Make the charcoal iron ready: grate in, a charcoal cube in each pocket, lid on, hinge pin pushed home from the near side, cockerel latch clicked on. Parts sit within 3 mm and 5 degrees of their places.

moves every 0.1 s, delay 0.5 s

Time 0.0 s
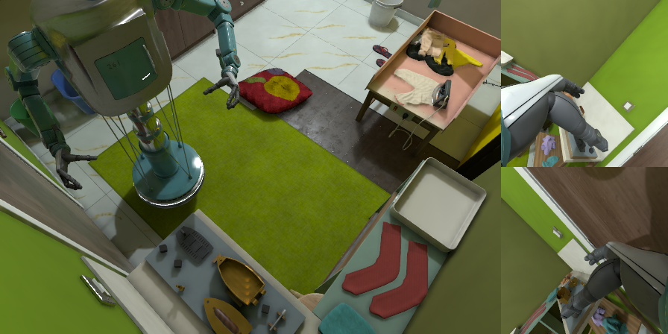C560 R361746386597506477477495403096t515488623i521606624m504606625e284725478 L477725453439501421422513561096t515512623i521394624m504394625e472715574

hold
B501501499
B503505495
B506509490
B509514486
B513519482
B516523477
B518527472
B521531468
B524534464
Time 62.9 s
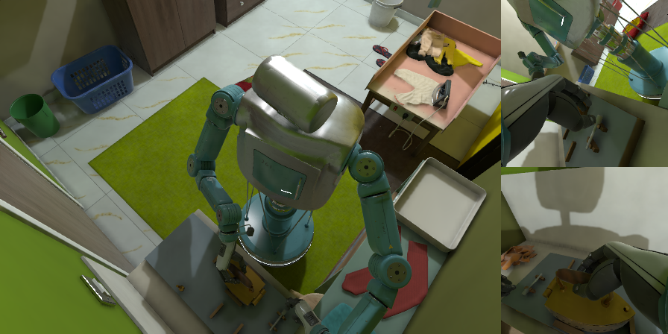C560 R500777302550575456432502426022t514527624i523564625m506563625e461766403 L545796276463592509537524410019t515470624i524436625m506436625e609733300

L499502500t500501500i500501500m500501500
hold
Lt500498501i500502501m500503501
Li500503501m500504501
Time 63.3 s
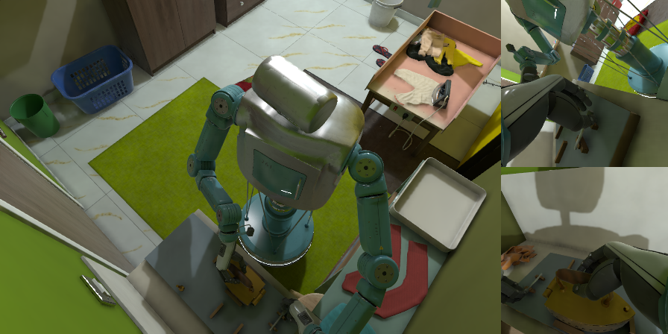C560 R500777302550575456432502426022t514527624i523564625m506562625e461766403 L542805277463592510537524410017t515469624i524437625m506437625e602737301

Lt500496500i500504500m500505500
Lt500495500i500506500m500503500
Lt500500499i500506500m500500499
Li500505500
Lt500498500i500505500m500502499
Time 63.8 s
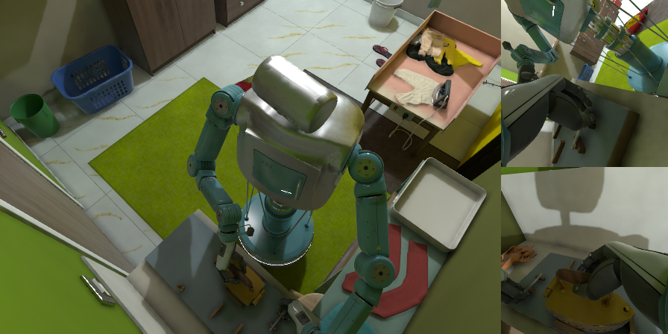C560 R500777302550575456432502426022t514527624i523564625m506562625e461766403 L541806277463592510537524410014t515468624i524438625m506439625e601738301

Lt500491498i499503498m500505498
Lt501484495i499505497m500508497
Lt502480493i498506496m499510496
Lt501487496i499503499m500508497
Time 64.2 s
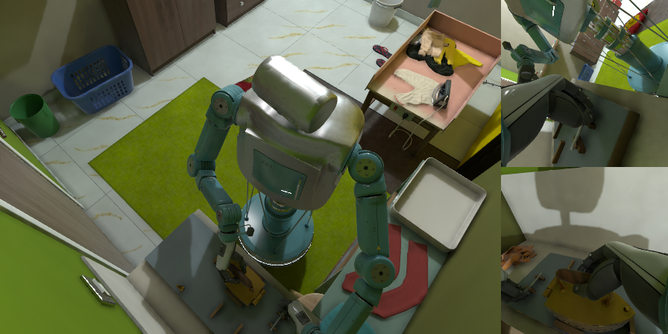C560 R500777302550575456432502426022t514527624i523564625m506562625e461766403 L541806277463592510537524410008t515465625i524444626m506441626e601738301

Li499502499
Ri499491497m500493497 Lt500489496m500509496
hold
hold
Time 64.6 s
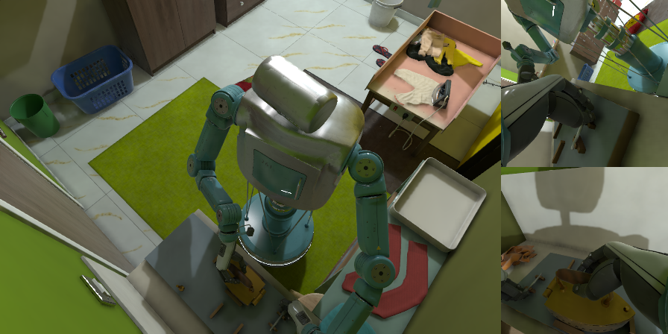C560 R500777302550575456432502426022t514527624i523564625m506562625e461766403 L541806277463593509537524410004t516463624i523448624m506441626e601738301

L500493500
L500487500
L500485499
L501487500501500500500
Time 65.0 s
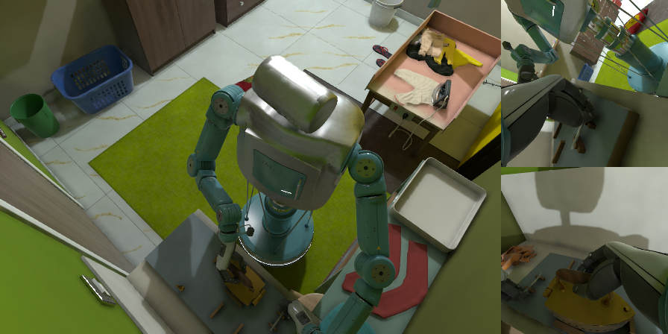C560 R500777302550575457432502426022t514527624i523564625m506563625e461766403 L541806277463593509537524410003t516463624i523448624m507441626e601738301

L501492500
hold
Lt499489496i500501500
hold
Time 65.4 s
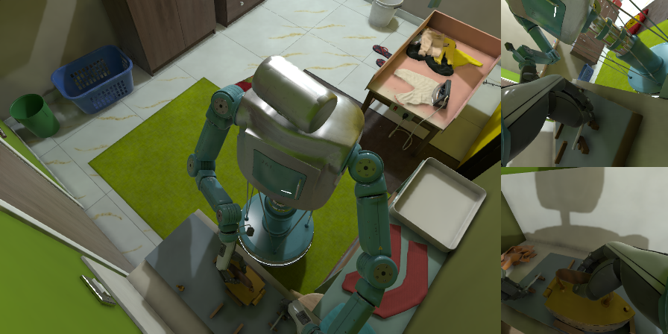C560 R500777302550575457432502426022t514527624i523564625m506563625e461766403 L541803277463593509537524410003t516463624i523448624m507441626e603737300

hold
L500493506499500500500e512494499
Rt504521493 L501486515e525491500
L502486529498500500500e535492504
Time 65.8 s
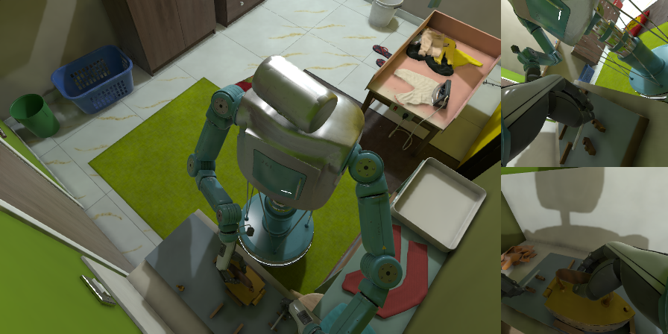C560 R500777302550575457432502426022t514527624i523564625m506563625e461766403 L541800277463593510538525411003t516463624i523448624m507441626e604736300

L502490541498500501500e537495509
L501495548498500501500m499510495e535495511
L500498548498500501500t499487495i500502499m499511495
L498500545499500501500t499485495i499503499m499512495
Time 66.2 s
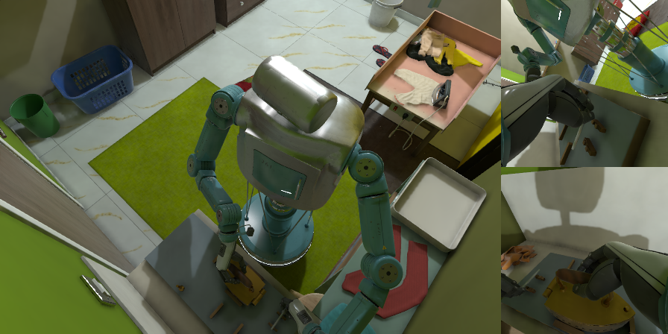C560 R500777302550575457432502426022t514527624i523564625m506562624e461766403 L541799278463593510537524410003t516463624i523448624m507441626e606735300

L495501538499500501500t500484494
L492502524i499503499m500512494
L491501510499501501500t499487495i500502499m500511495
L494501503t499489496i500501499m500510495
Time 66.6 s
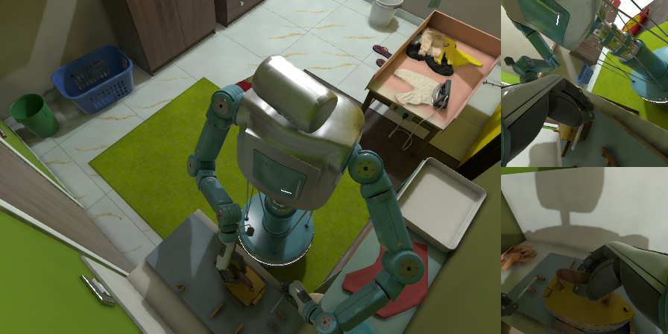C560 R500777302550575457432502426022t514527624i523564625m506563625e461766403 L542794293463593506538521410003t516463624i523448624m506441626e621732303

L498500500500500500500
Li499500500
L500500499
hold
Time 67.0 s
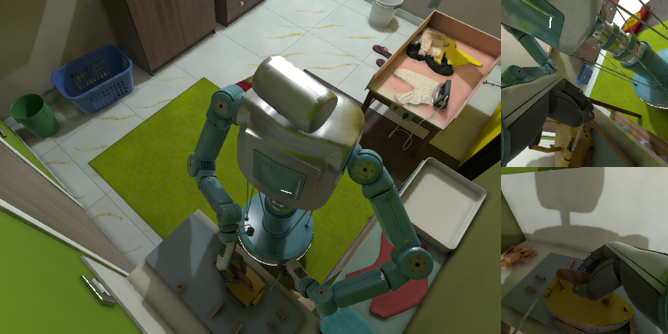C560 R500777303550575456432502426022t514527624i523564625m506563625e461766403 L539795309462593504538519409002t516462624i523448624m506441626e626732306

hold
R501501499 L498500497501501499500
R500501500 L496500494502503499500
L495499493
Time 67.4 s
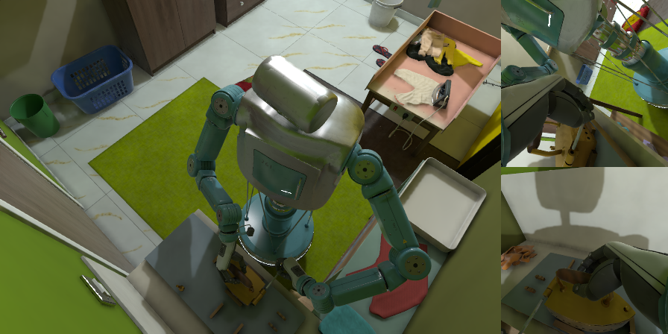C560 R500777302550575456432502426022t514527624i523564625m506563624e461766403 L538795309462593504537519409003t516463624i523448624m507441626e625733305

L494499493
hold
Lt498487496i500502500m499512495
L498500497t498486495i500503499m499513494
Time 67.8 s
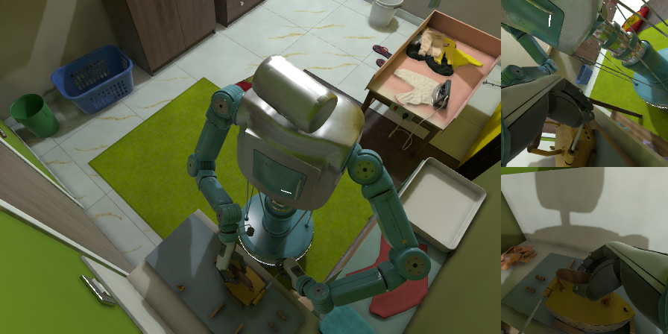C560 R500777303550575456432502426021t514527624i523564625m506563624e461766404 L538795309463593504537519409003t516463624i523448624m507441626e625733305

Lt498484494i500504498m499514493
Lt498485494
L498499496i499503499
L497499493
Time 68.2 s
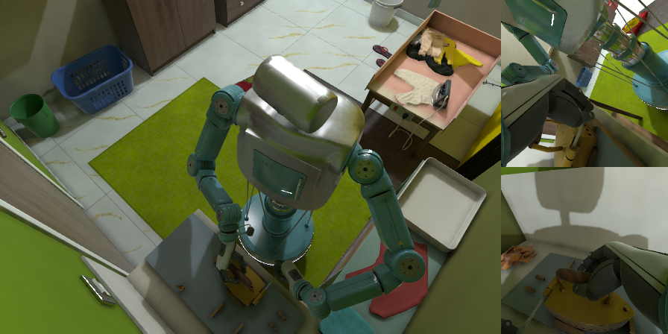C560 R500778303550575456433502426022t515527624i523564625m506563625e460766404 L536795307464593507535521409003t516462624i523447625m507440626e621734304

L495499490
L494499489
L495499491499499500500
hold
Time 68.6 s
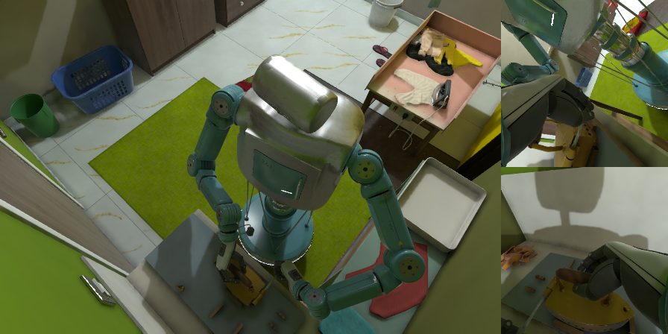C560 R500778303550575456433502426022t515527624i523564625m506563625e460766404 L536795307464593507535520409003t516461624i524448624m507440626e621734304

hold
hold
L495499492504499505500
L493499488508499510500
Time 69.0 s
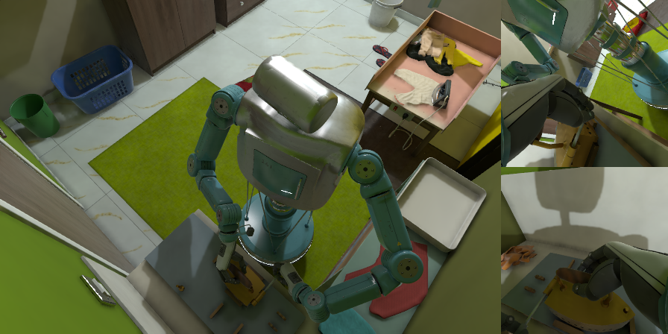C560 R500778303550575456432502426022t515527624i524565625m506563625e461766404 L535795305464593507535521408003t516461624i524447625m507440626e620734304

L492500486511499513500
L491501485512499514500e485512502
L491502485513499514500
L490501485513499515500m498516492
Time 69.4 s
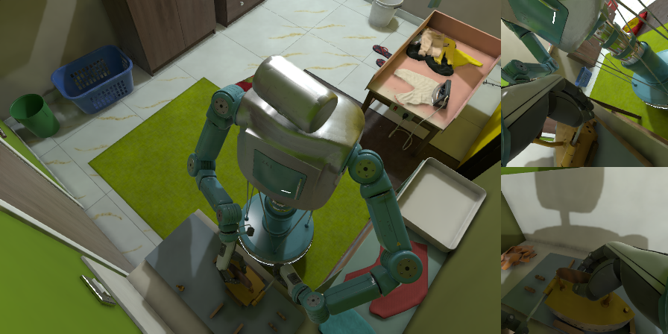C560 R500778303550575456432502426022t515527624i524565625m506563625e461766404 L535795304464593508535521409003t516461624i524447625m507440626e619734303

L490502486512498515500
L490502486512498514500
L491502487510498511500
L490500488507499508500t497487495
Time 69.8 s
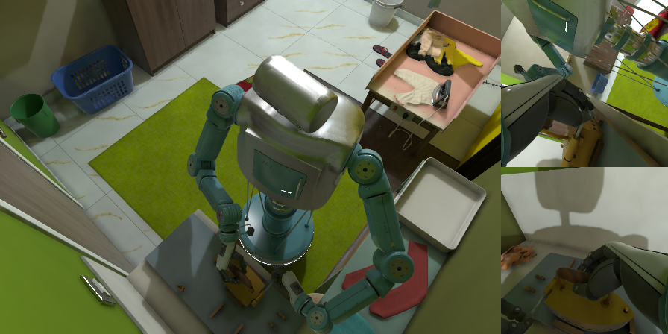C560 R500778303550575456432502426022t515527624i524565625m506563625e461766404 L533795301449583523529542414003t516461624i524447625m507439626e615739305

L489500488503499505500
L487499487
L487499486
L487499487
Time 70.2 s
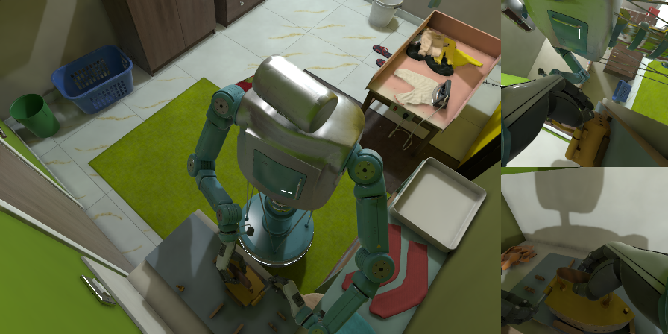C560 R500778303550575456432502426022t516527623i524565625m506563625e461766404 L530795298434566537519562424003t516461624i524447625m507439626e604745306

hold
Rt501520494i499489497
Lt501485494i498507497m499512495
hold
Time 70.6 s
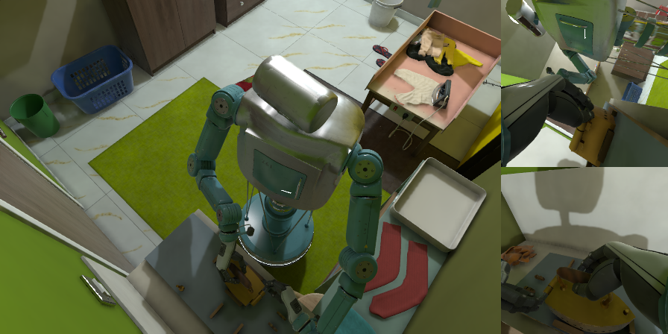C560 R500778303550575456432502427022t516527624i523565625m506563624e461766404 L527795294431560540515567427003t516461624i524447625m507439626e592747306

hold
L498499497500499500500
R501502498t501515496i499492498m500495498 L500500500501500500500t499489496i498506498m499510496
Rt500505499i500497500m500498500 L500501500t500496499i499502500m500504499
Rt500499500i500501500m500501500 Lt500501500i500499500m500499500
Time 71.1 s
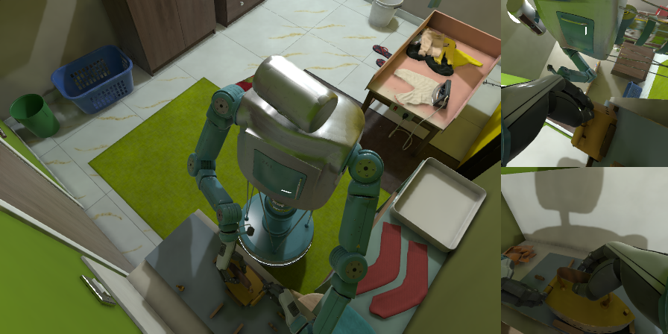C560 R499778303550575456432502427022t516527624i524565625m506563624e461766404 L525796293431560540515566427002t517460623i524446625m507439626e584745306

Ri500502500m500502500 Li500498500m500498500
Rt500499500i500502500m500502500 Lt500501500i500497500m500498500
Rt500498500i500502500m500503500 Lt500502500i500497500m500497500
Rt500495500i500505500m500507500 Lt500504500i500496500m500496500
Li500496500m500495500
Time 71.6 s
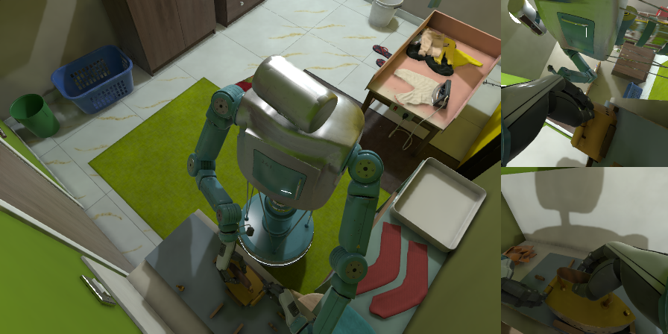C560 R499778303550575456432502426022t515526624i524565625m506562624e461766404 L525796293431560541515567427003t517461624i524447625m507439626e584745306

Rt500498500m500505501
Rm500503501 Li500498500m500501500
R499499501 L502500501
R494492505e491497502 L508499507
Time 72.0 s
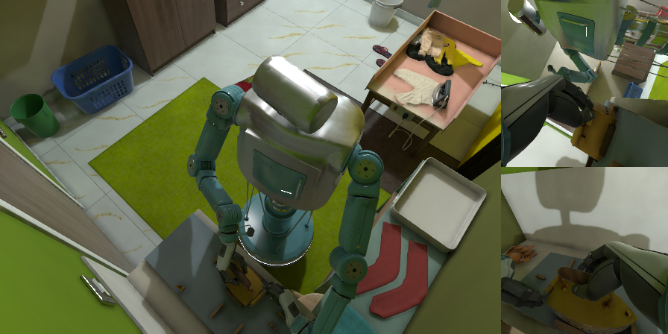C560 R500778302550575457433502426028t515524624i524568625m506565625e461766404 L525796292431560541515567427008t517463624i524443625m507437626e584745306

R488484510t500503500i500497500m500497500e485494504 L515497513499500500500t500501500i500499500m500502500
R481479511501498503500t500504500i500495500m500495500 L519495517497500499500t499502500m500502499
R474480510502496505500t500504500i500495500 L519493516494499497500i500499500m500502499
R463487505503493508500t500504500i500496500m500496500 L516490513490498495500t499502500
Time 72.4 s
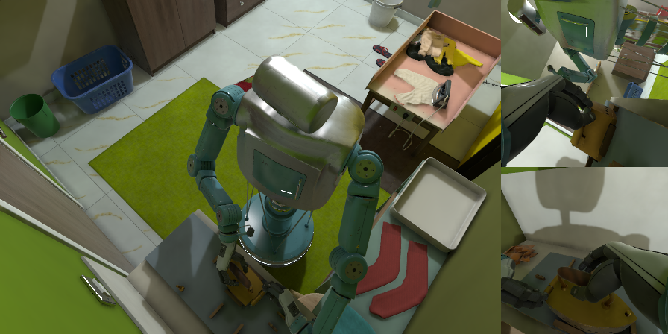C560 R500778302550575457433502426036t515521624i524572625m506571625e461766404 L525796293431560541515567427014t517465624i524440625m507432626e584745306

R455494500504492511500 L514488509487497494500t499502501m499501500
R450501495505491512500t500503500 L513487507486497493500
R450507492505490512500t500503499i499497499m500497499 L512487506486498493500
R451512490506489512500t500500501i500499500m500499500 L512487506486498493500m500501500
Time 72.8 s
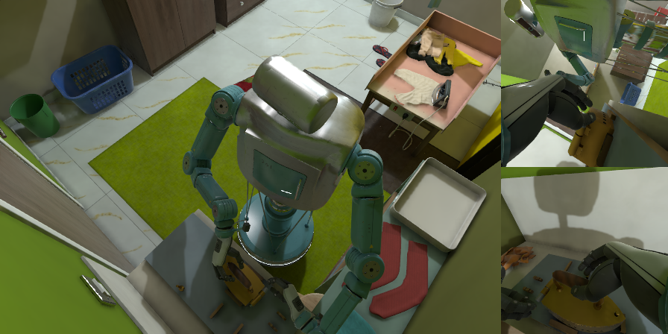C560 R495773306549576457433502426032t515523624i524570625m506570625e455764405 L530795297432561540516565426014t517466624i524439625m507435626e600747307

R453515489506489511500t500503500i500498500m500498500 L512488507486497493500
R455518488506490511500t501510498i499495499m500495498 L512492507488497494500
R457522488506490511500t500501500i500501500m500501500 L510495507491498496500
R461527488506489510500 L506498504495500498500
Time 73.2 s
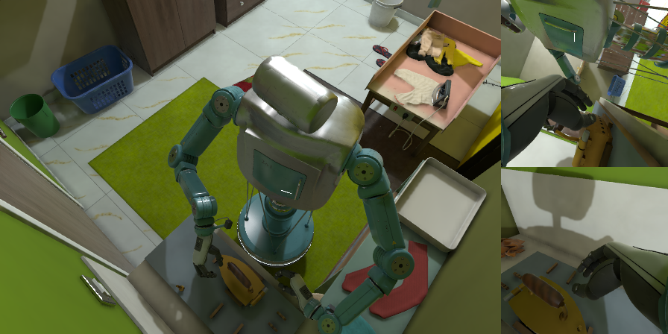C560 R477770306542585467442497419024t515527624i524566625m506566625e443755406 L537791301437573525525550417016t516469624i524438625m506437625e620741308

R467530488506490509500
R479528491505493507500 L500500500
R491523495503495505500t500498500 L500500500500500500500
R498514498t500499500
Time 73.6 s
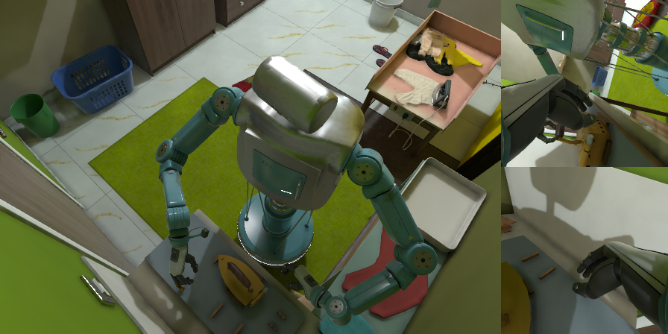C560 R457776302532593480456496410018t516530624i524563625m506563625e435747404 L542787303444583507533529410016t516469625i524438625m506438625e632733309

R499505500501499501500
hold
R500500500
hold
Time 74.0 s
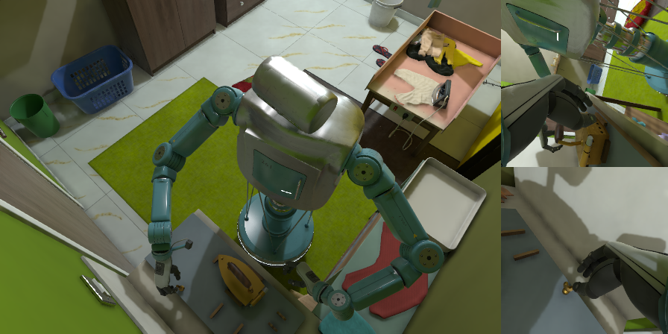C560 R443788298522597492469499405021t515529624i524565625m506565625e436743398 L543786304446584503533524409016t516469625i524438625m506438625e634731310

R502506500
R504516499
R505523499e505506499
R505522499499500500500e505505498
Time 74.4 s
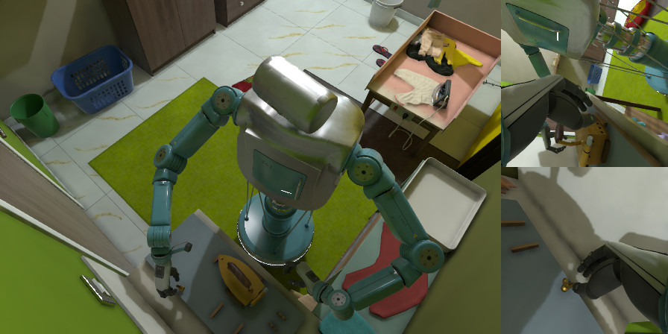C560 R442792297520598494472500404022t515528624i524565625m506565625e437743396 L543786304446584503533524409016t516469625i524438625m506438625e634731310

R504518499
R504515499t500506499i500498500m500497499
R502510499t500502500i500499500m500498500
R501504499t500504499i500498499
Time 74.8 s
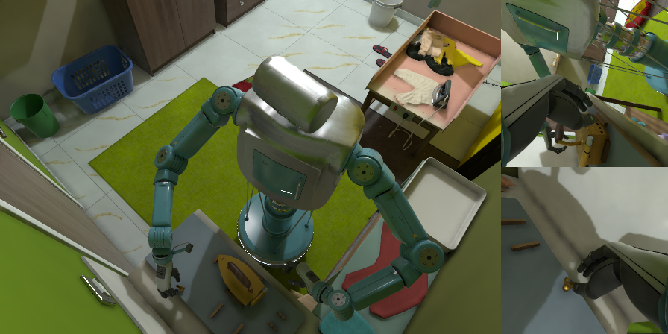C560 R443795297520598494472500404022t515528624i524565625m506565625e438744396 L543786304446584503533524409016t516469625i524438625m506438625e634731310

Rt501511497i499494498m500495498
Rt500501500i500499500m501500500
Rt500504499i500498500m500498499
Rt499495502i501503501m500501501
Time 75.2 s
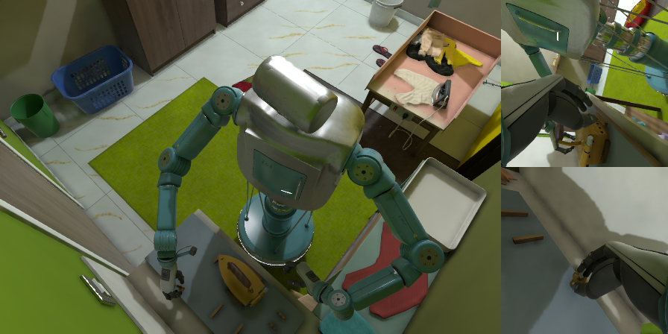C560 R445803297520598494472500404021t515529624i524565625m506565625e440746395 L543786304446584503533524409016t516469625i524438625m506438625e634731310

Rt500500502i500498501m500497501
Ri500498501
Rt500503500i500496500m500496500
Rt500506500i500495500m500495500
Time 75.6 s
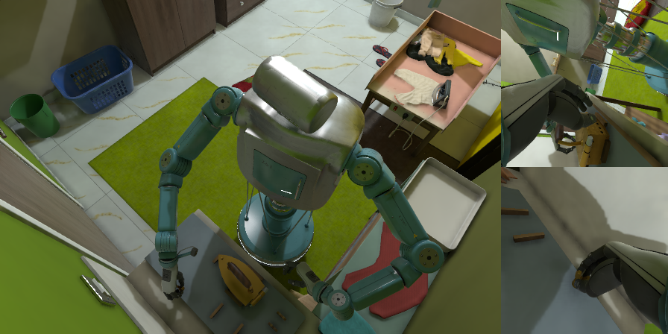C560 R445804297520598494472499404010t516536623i523561624m506562624e440747395 L543786304446584503533524409016t516469625i524438625m506438625e634731310

Ri500495500m500495500
Rt500501500i500497500m500495500
Rt501508497i499497498m500497498
Rt502517493i498493497m499494496
